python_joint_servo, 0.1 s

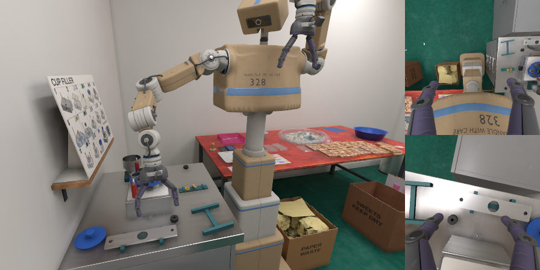R joints 18 68 -36 75 -54 -11 159, 346 -549 969, 26 5 -97, 16 -99 -1, 111, tips 0 -64 146, 0 63 147. L joints 160 -13 -118 82 -45 73 -71, 284 -15 1440, 0 0 -100, 0 -100 0, 126, tips 0 75 146, 0 -74 147. Torso joints 741. Base. Camera 941 -549 1409, -92 24 -30, 25 97 0
right.servo_j([0.315, 1.179, -0.624, 1.310, -0.944, -0.196, 2.782])
right.gripper.move(0.111)
right.move_thumb(0.000, -0.064, 0.146)
right.move_index(0.000, 0.063, 0.147)
left.servo_j([2.792, -0.228, -2.051, 1.424, -0.777, 1.273, -1.232])
left.gripper.move(0.126)
left.move_thumb(0.000, 0.075, 0.146)
left.move_index(0.000, -0.074, 0.147)
torso.move(0.741)
base.move(0.000, 0.000, 0.000)

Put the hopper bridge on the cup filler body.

right.servo_j([0.392, 1.043, -0.640, 1.165, -0.926, -0.298, 2.816])
right.move_index(0.000, 0.064, 0.147)
left.servo_j([2.792, -0.229, -2.050, 1.424, -0.777, 1.274, -1.231])
